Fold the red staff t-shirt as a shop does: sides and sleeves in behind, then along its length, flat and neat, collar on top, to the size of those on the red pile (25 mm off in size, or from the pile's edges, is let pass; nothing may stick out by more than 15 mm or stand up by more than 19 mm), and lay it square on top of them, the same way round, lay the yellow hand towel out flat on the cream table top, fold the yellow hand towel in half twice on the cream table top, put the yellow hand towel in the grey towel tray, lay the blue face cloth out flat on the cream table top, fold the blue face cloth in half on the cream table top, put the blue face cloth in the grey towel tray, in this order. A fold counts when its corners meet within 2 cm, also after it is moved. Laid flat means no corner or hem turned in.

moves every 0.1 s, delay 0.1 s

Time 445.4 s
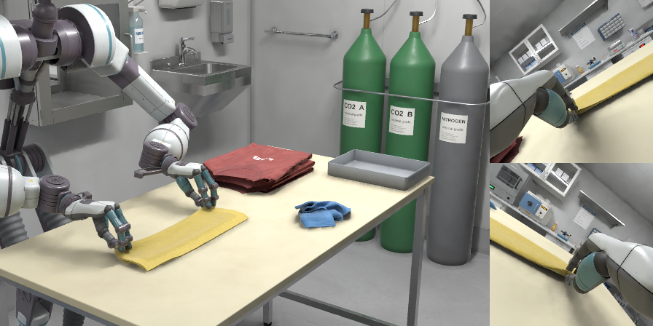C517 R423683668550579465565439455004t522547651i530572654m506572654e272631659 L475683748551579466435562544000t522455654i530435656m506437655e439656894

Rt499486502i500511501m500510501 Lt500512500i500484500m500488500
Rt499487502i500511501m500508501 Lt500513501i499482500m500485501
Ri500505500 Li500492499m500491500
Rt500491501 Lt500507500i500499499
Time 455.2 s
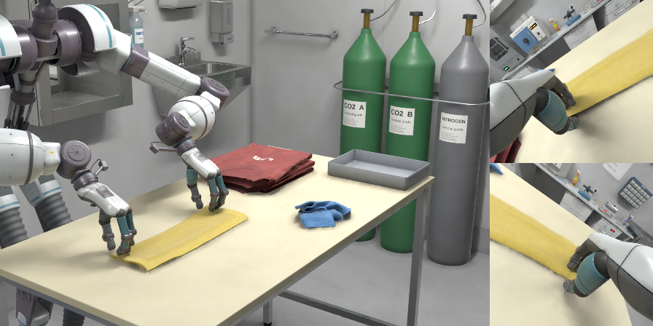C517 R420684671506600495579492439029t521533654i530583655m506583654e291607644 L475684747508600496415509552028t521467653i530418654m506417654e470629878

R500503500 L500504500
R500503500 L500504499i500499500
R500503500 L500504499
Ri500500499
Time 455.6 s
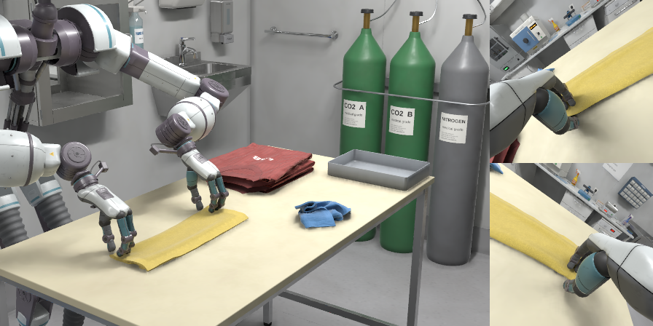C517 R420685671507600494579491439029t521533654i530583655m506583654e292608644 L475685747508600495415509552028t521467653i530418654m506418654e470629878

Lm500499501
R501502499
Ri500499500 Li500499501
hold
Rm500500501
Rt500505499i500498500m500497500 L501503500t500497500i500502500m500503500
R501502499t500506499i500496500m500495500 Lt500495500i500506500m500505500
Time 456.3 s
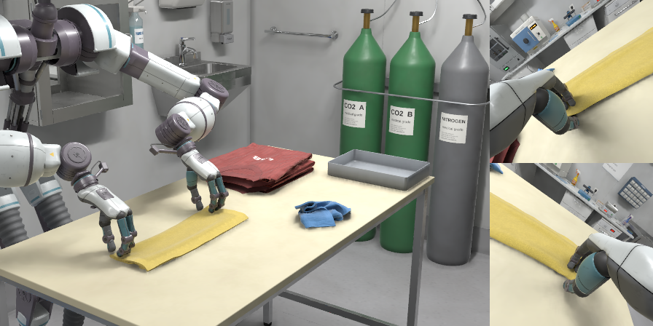C517 R420685671507600494579491439029t521533654i530583654m506583654e292608644 L475685747508600495415509552028t521466653i530418655m506418654e470630877

R502502499t500505500m500495500 L502503499t500495500m500505500
Rt500503500i500496500m500495500 Lt500495500i500506500m500505500
R501502499t500503500i500496500m500495500 L501503499t500496500i500507500m500505500
R501502498t500504500i500496500m500495500 L501503499t500496500i500507499m500505500
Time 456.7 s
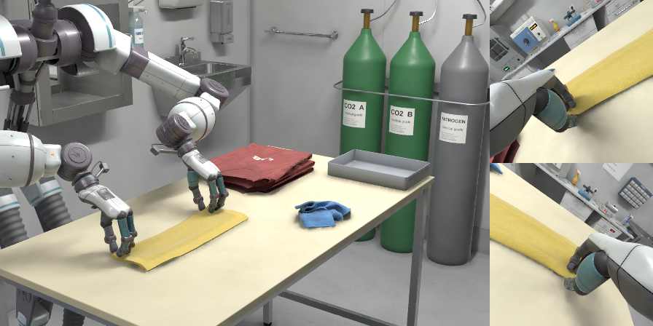C517 R421685670507600494579491439019t522539653i530579654m506578654e292608644 L475685746508600495415510552017t521461653i530423655m506423654e470630877

R501502498i500495500m500495500 L501503499t500495500i500508499m500505500
R501502498t500504500i500495500m500495500 Lt500495500i500507499m500505500
R502502498t500504500i500495500m500495500 L501503499t500494499i500502499m500505500
Rt500504500i500495500m500495500 Lt501498499m500505500
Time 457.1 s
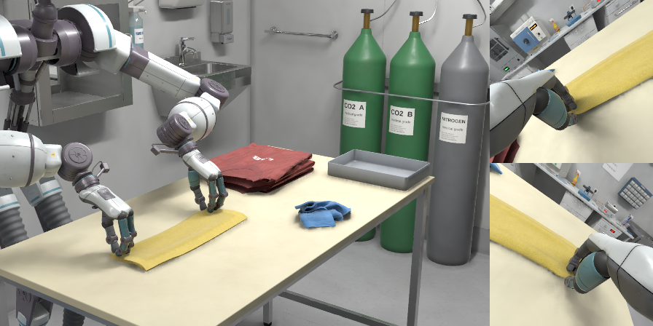C517 R421685670507600494579491439010t522543653i530574655m506572654e292608644 L476685746508600495415510552009t521458654i530429655m506429655e470630877

R501503499t500504500i500494500m500495500 L502503499m500505500
R501503499t500505500i500494500m500495500 Lm500505500
R501503499t500506500i500493500m500494500 L502503500m500505500
Rt500507499i500492499m500494499 Li500499500m500501500
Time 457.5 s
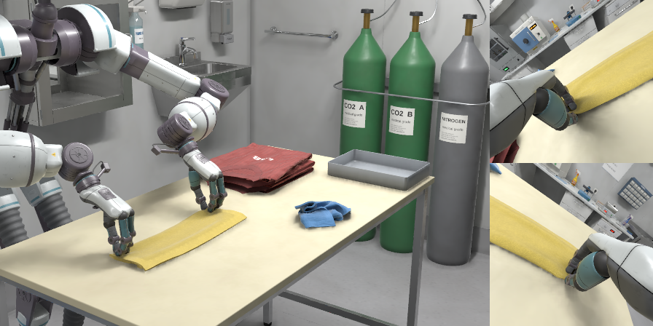C517 R422685669507600494579491439003t522545654i530569655m506567655e293608644 L476684746508600495415509552005t521458653i530429654m506434655e470630877

R500503500t500505499m500498499 L501504500t501493498i500503499m500502498
Rt500511497i500492497m501495498 Lt502487497i500507498m500503498
Rt501515495i500490496m501494498 L500503500t502483495i500510497m500505498
Rt502519493i499488495m501493497
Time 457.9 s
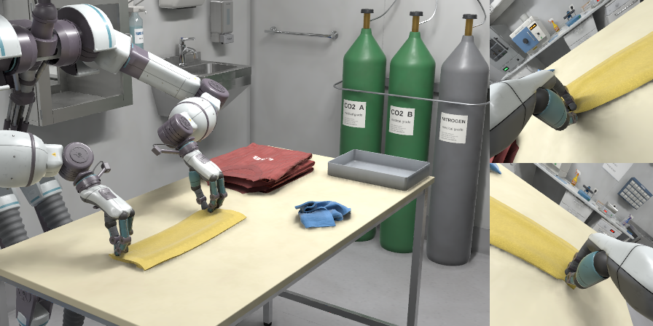C517 R422685669507600494579491439000t522550654i530563655m506564655e293608644 L476685745508600495415509552001t521455653i530431654m506435654e470630876

Lt502485495
Lm501506498
R500502499
Rt503516494
Li499509497
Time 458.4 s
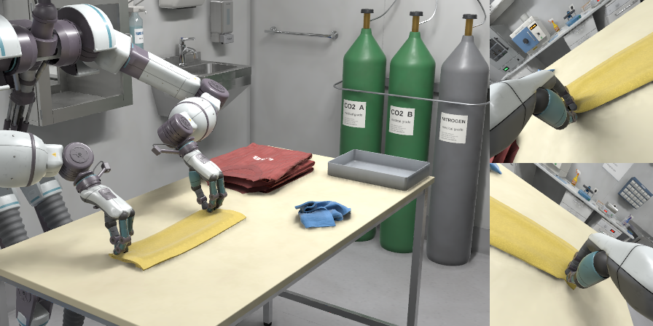C517 R422685669507600495579491439000t520552653i529563655m506560653e293608644 L476685745508600495415509552000t521454652i530432654m506436654e470630876

R500500499
R501497499
R502495500
R504493501
R505494501501500500500
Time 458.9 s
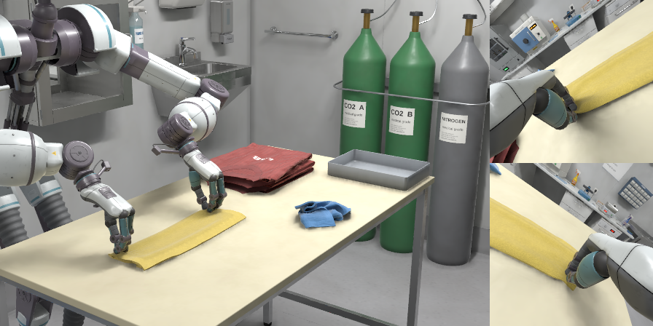C517 R422683669507600495579492439000t520552653i529563655m506560653e293608644 L476685745508600495415509552000t521454653i529432654m506436654e470630876

R506497502i500487495
R507500503501500501500
R508501504502500503500
R508501503502500503500
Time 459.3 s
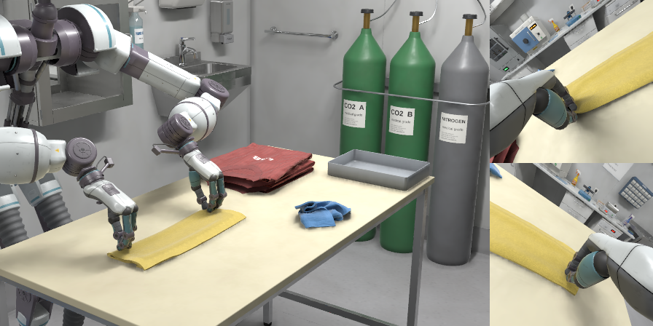C517 R425682670506600496579493439000t521552653i530563655m506560653e295608643 L476684745508600495415509552000t521454653i529432654m506436654e470630876

R507501503
R506502503501500501500
R505503502t501502500i499499499m499504501
R503504501t500499500i500501500
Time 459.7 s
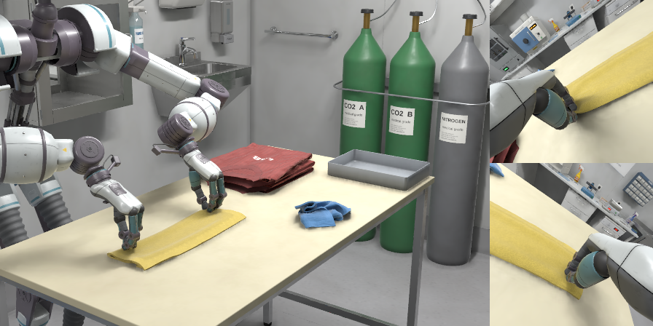C517 R428682672503600498579497439000t521552653i531563655m506560653e300609643 L476684745508600495415509552000t521454653i529432654m506436654e470630876

R502505501
R501504501t501508496i500491497m500497499
Rt502515494i499487495m500494498
Rt503516494i499487495
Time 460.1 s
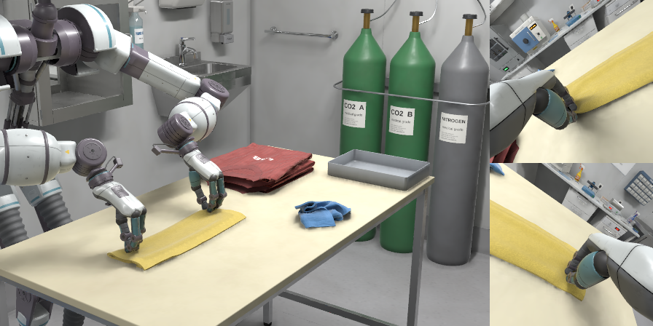C517 R428684672503600498579497439000t520551653i531564655m505563654e301610644 L476684745508600495415509552000t521454653i529432654m506436654e470630876

Rt503516495i498488495m501495498
Rm501496498
R501500500
hold
R501501500499500500500
hold
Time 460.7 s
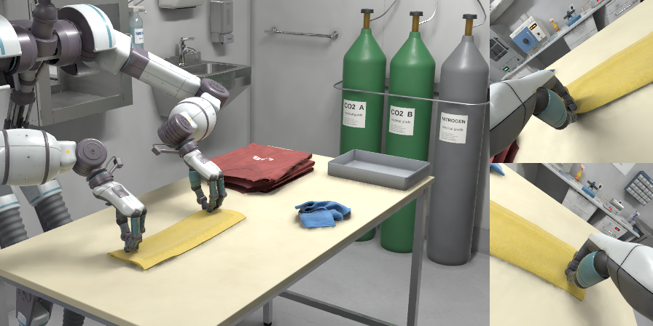C517 R429684672503600498579497439000t519553652i530563655m506561654e301610644 L476684745508600495415509552000t521454653i529432654m506436654e470630876

hold
R501501500
hold
hold
R500501500
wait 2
R502501498 L502503499
R505502496 L505503497
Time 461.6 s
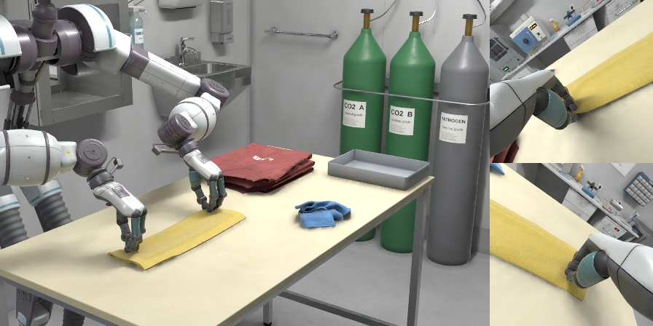C517 R429684672503600497579496439000t519553652i530563655m506561654e301611644 L476685745508600495415509552000t521454653i529433654m506436654e470630876

R508501494 L507502495
R509501493 L509502493
R510502492 L511502491
R511502490 L512502491
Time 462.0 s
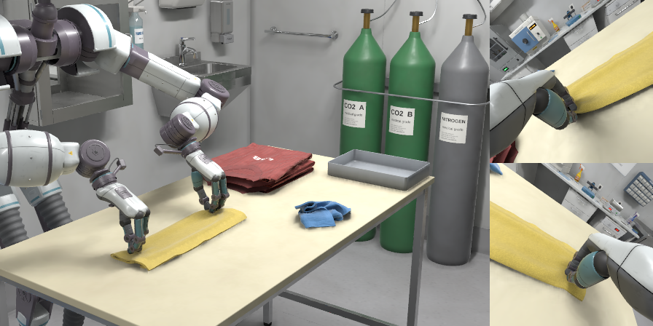C517 R431684670503600497579496439000t519553652i530563655m506561654e303611644 L479684744508600495415509552000t521454653i529433654m506436654e470630875

R511501489 L512501490
R512501490 L513501490
R514501489 L514502489
R515501488 L515501488
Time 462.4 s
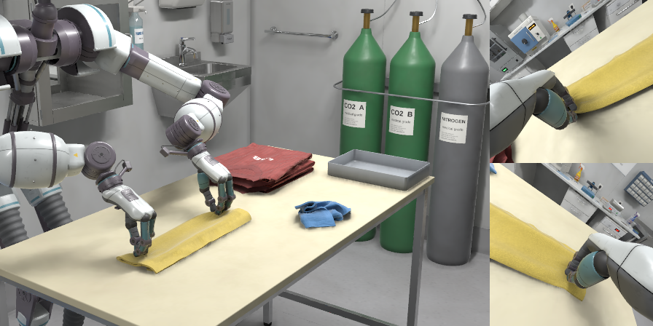C517 R436684666503600498579496439000t519553652i530563655m506561654e306612644 L484684739508600496415509552000t521454653i529433654m506436654e471630871

R515502487 L515501487
R515501487 L516501487
R516501487 L516501486
R516501486 L517501486
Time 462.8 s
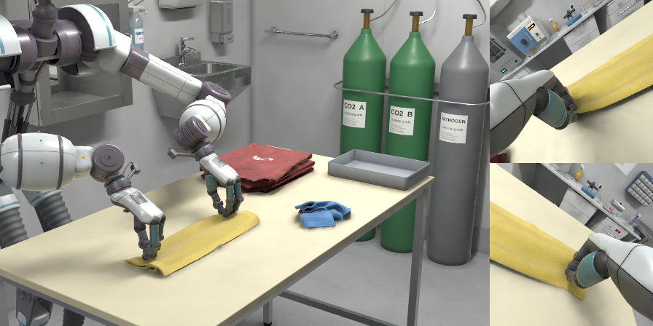C517 R443684661503600498579497439000t519553652i530563655m506561654e311612644 L490684734507600496415509552000t521454653i529433654m506436654e472631867

R517501486 L518501485
R518501485 L518501485
R518501485 L517501485
R518501485 L518500485
